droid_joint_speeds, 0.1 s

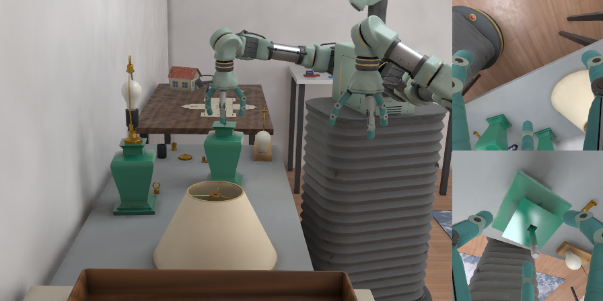R joints 99 12 -85 77 -128 127 -48, 536 -34 968, -2 -5 -100, -35 -93 5, 100, tips 0 -58 146, 51 29 146, -51 29 146. L joints 122 85 -87 122 -140 162 47, 289 438 1037, 0 0 -100, 22 97 0, 142, tips 0 82 147, 71 -41 147, -71 -41 147. Torso joints 278. Base. Camera 1016 1736 1421, -25 -92 -30, -96 26 1

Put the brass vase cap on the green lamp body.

[0.00, -0.03, -0.02, -0.06, 0.00, -0.01, -0.03, 0.29, 0.000, 0.000, 0.000, 0.000, 0.000, 0.000, 0.000, 0.000, 0.000, -0.03, 0.00, -0.01, -0.04, 0.01, -0.04, -0.01, 0.00, 0.000, 0.000, 0.000, 0.000, 0.000, 0.000, 0.000, 0.000, 0.000, 0.000, 0.035, 0.003, 0.23]
